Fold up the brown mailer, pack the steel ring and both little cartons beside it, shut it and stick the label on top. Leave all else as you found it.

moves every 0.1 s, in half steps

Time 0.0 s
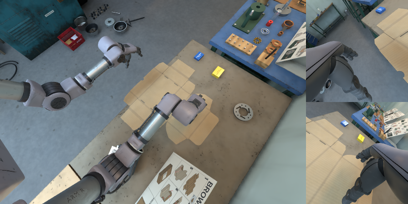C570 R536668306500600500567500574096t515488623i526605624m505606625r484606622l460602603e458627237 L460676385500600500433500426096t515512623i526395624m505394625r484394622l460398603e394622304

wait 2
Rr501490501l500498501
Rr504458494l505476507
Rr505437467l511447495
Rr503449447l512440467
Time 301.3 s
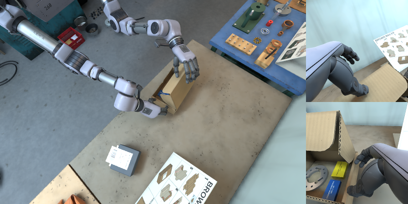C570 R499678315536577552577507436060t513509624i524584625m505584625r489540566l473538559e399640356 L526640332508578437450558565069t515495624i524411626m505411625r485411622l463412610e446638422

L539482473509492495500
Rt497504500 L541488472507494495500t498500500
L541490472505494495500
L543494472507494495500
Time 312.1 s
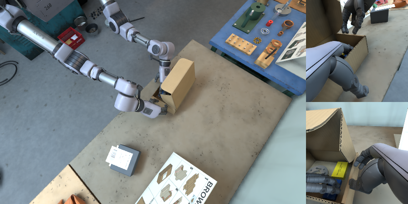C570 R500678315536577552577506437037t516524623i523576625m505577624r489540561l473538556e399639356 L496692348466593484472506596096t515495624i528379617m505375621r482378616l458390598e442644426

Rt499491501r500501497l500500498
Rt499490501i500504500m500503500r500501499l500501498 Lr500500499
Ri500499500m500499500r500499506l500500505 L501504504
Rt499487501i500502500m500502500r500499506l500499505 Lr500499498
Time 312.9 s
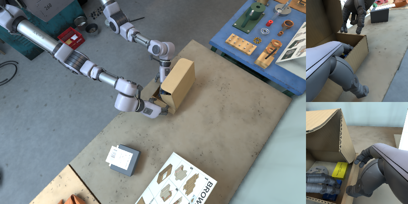C570 R500678315536577552577506437063t515506624i524584626m505584626r489540566l473537560e400639356 L497693348466593485472506596096t515495624i528379617m505375621r482377614l458390598e443644426

L502500500r501506505
Rt500497500 L504496499r501507505
Rt500499500 L499484504
Rt500501500 L493458511r500502501
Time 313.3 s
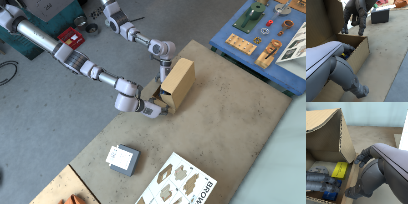C570 R500678315536577552577506437066t515503624i524584625m505584625r489540566l473537560e400639355 L497691348466593485472506596096t515495624i528379617m505375621r483383619l458390598e443644426

R499504506t500502500 L490424517r500497497
R499502506t500503500 L487404524r499495496
R501500504t500503500 L482396533
R500500502t501503500 L481396539
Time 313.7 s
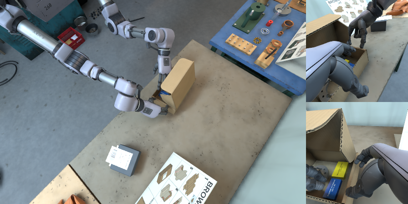C570 R500678315536577552578507437064t514505624i524584625m505584625r489540566l473537560e400639356 L494672353467593484471506596096t515495624i528379617m505375621r482379616l458390597e439646426

R500498502t501504500 L482400543
R500496500t501504500 L487398540
R500496500t501504500 L496396533500500502500
R500496498t500502500 L513396520498494500500
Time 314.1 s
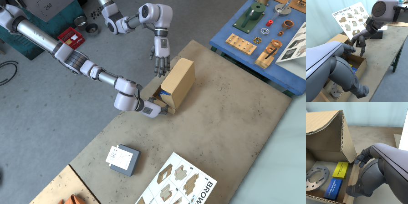C570 R500677315536577552577506437060t515509624i524584625m505584625r489540566l473537560e399640356 L492650362467593484471506595096t515495624i528379617m505375621r482379616l458390597e440645426

R500494498 L531400504496484501500
L551416487492474501500
R500496498 L575450474492470499500
R498496498 L594480465492472499500
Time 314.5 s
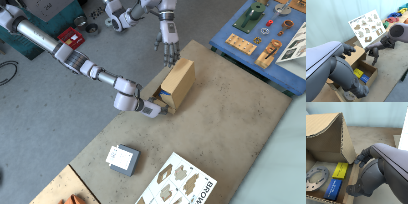C570 R500677315536577552577506437060t515510624i524584625m505584625r489540566l473537560e399640356 L500634360470592476457510590096t515495624i528379617m505375621r482379616l458390597e449638424

R500496500 L600498464492478499500
R502498502 L603508468494484497500
R503498504 L603512470495486495500
R502498502 L587512474495488495500
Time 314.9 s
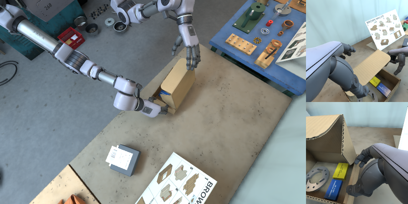C570 R500676315536577552577506437060t515510624i524584625m505584625r489540566l473537560e399640356 L525633352475591467444514582096t515495624i528379617m505375621r482379616l458390597e461627425

L548508485
hold
R498500502
hold
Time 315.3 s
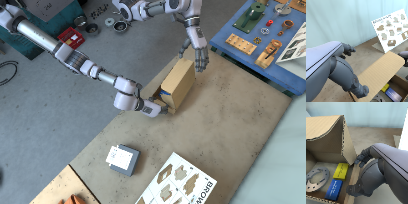C570 R500676315536577552577506437059t515510624i524584625m505584625r489540566l473537560e400640356 L531634350477591465442516580096t515495624i528379617m505375621r482379616l458390597e464623425

hold
hold
hold
L501498496
hold
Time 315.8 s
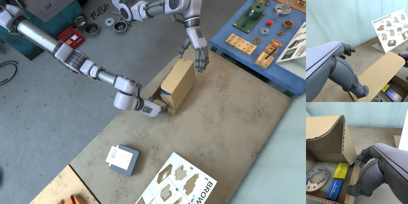C570 R500676315536577552577506437059t515510624i524584625m505584625r489540566l473537560e399640356 L531634350477591465442516580096t515495624i528379617m505375621r482379616l458390597e464623425

hold
hold
R500502500i500501500 L498514500t500507501i498515507m500515504r501514505l501506505
R500504500498502500500 L498526500t500514500i498518508m500521504r502516506l502510507
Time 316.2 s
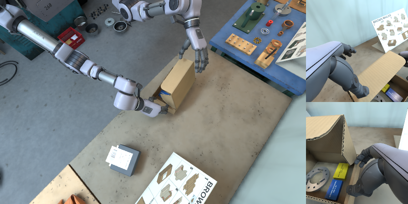C570 R500676315536578552577506437060t515510624i524584625m505584625r489540566l473537560e399640356 L531636350478591465442516580096t515499625i527387621m505383624r483386619l459393600e463623425

R498506500 L498532500t500515499i499512506m500515503r501512505l501506504
R498506500500500502500t500499500 L498530502t500510498l501503502
R498506498 L496530503
R500508498 L494528503
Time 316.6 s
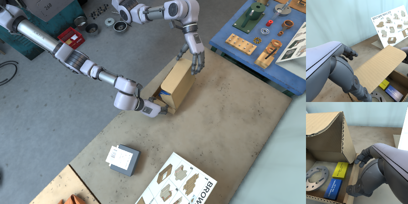C570 R499677315536578551577507436060t515509624i524585625m505584625r489540566l473537560e399640356 L531642350478591465442516580096t515512623i526394624m505393625r484394622l460398603e462626426

R500510500 L492530503
R500510500 L493528505
L483520512
R498506502t499501500 L472514520502500502500
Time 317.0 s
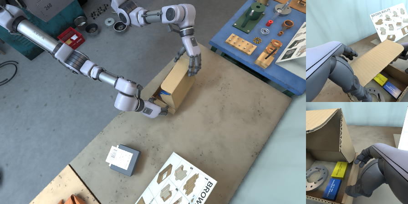C570 R500678315536578552577507437062t516508624i524585625m505584625r489540566l473537560e399639356 L528647352478591465442516580096t515512623i526394624m505393625r484394622l460398603e459631427

L465516523
Rt498502500 L468520520503500504500
L470526520
L474526518
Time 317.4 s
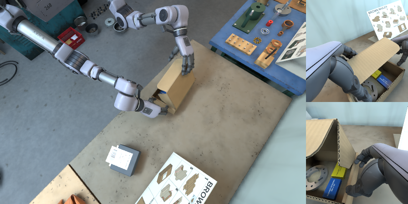C570 R499678315536578552577507437061t516509624i524585625m505584625r489540566l473537560e399640356 L522651356476591466441514580096t515512623i526394624m505393625r484394622l460398603e454639429

Rt498502500 L483518512500500502500
Rt497502500 Li500501500
L500500502
hold
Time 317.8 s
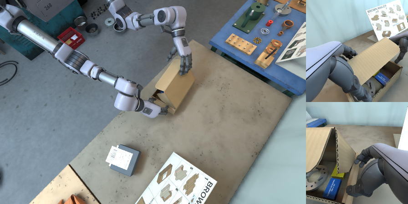C570 R499678315536578552577507437061t515509624i524585625m505584625r489540566l473537560e399640356 L520653357476591466441514580096t515512623i526394624m505393625r484394622l460398603e452641431

L498504502502500502500
L489516508503502504500
L482528513503502504500
L478540517504502503500
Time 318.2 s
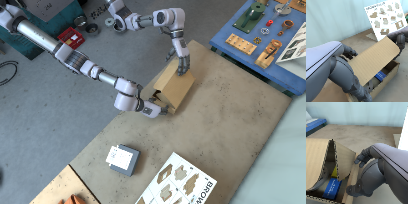C570 R499678315536578552577507437061t515509624i524585625m505584625r489540566l473537560e399640356 L518657359474591468442511580096t515512623i526394624m505393625r484394622l460398603e451643432

L480538515503500504500i500501500
L489526508m500501500
L496510503
Li500499500
hold
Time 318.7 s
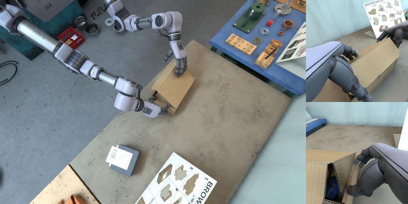C570 R499678315535578552577507437060t515509624i524585625m505584625r489540566l473537560e399640356 L515662360472591469441510580096t515512623i526394624m505393625r484394622l460398603e448646433

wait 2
L498500502m500501500
Rt499501501 L499500504
hold
L500502502
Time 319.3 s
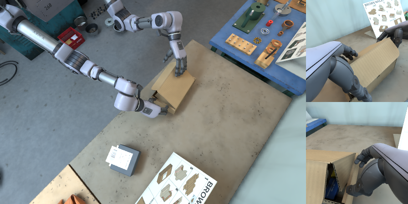C570 R499678315536578552577507437060t515509625i524585625m505584625r489540566l473537560e399640356 L515662361472591469441510580096t515512623i526394624m505393625r484393622l460398603e448646434

hold
hold
Rt499501499 L500502498500500498500t500497501i499508501l500502501
L501502496499500496500t500493501i499512501l501505502
L501502496497500496500t500490501i499513501l502507503
